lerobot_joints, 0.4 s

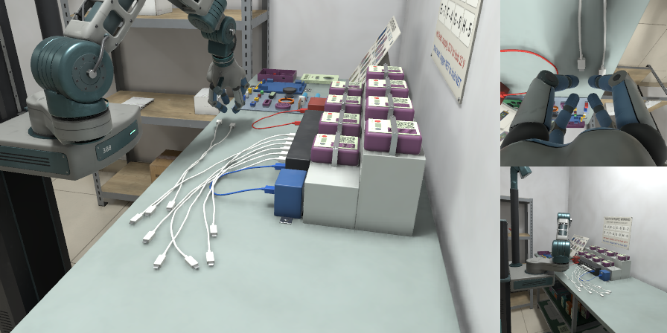R joints 38 -105 38 94 -13 25 -65, 327 408 873, -4 42 -91, -77 56 30, 30, tips 0 -25 158, 24 0 158, 0 24 158, -25 0 158. Torso joints 576. Base. Camera 743 -795 1276, -26 86 -44, 96 28 -1
{"j1.pos": 37.8, "j2.pos": -105.3, "j3.pos": 37.9, "j4.pos": 93.8, "j5.pos": -12.8, "j6.pos": 25.3, "j7.pos": -65.5, "grip.pos": 19, "thumb_x.pos": 0.0, "thumb_y.pos": -24.6, "thumb_z.pos": 157.8, "index_x.pos": 24.3, "index_y.pos": 0.0, "index_z.pos": 157.7, "middle_x.pos": 0.0, "middle_y.pos": 24.1, "middle_z.pos": 157.7, "ring_x.pos": -24.8, "ring_y.pos": 0.0, "ring_z.pos": 157.9, "t1.pos": 575.8, "forward.pos": 0.0, "left.pos": 0.0, "turn_left.pos": 0.0}

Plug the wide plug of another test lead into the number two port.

{"j1.pos": 38.2, "j2.pos": -107.3, "j3.pos": 38.5, "j4.pos": 95.3, "j5.pos": -9.4, "j6.pos": 22.4, "j7.pos": -67.3, "grip.pos": 18, "thumb_x.pos": 0.0, "thumb_y.pos": -24.6, "thumb_z.pos": 157.9, "index_x.pos": 24.4, "index_y.pos": 0.0, "index_z.pos": 157.7, "middle_x.pos": 0.0, "middle_y.pos": 24.0, "middle_z.pos": 157.7, "ring_x.pos": -24.7, "ring_y.pos": 0.0, "ring_z.pos": 158.0, "t1.pos": 575.7, "forward.pos": 0.0, "left.pos": 0.0, "turn_left.pos": 0.0}
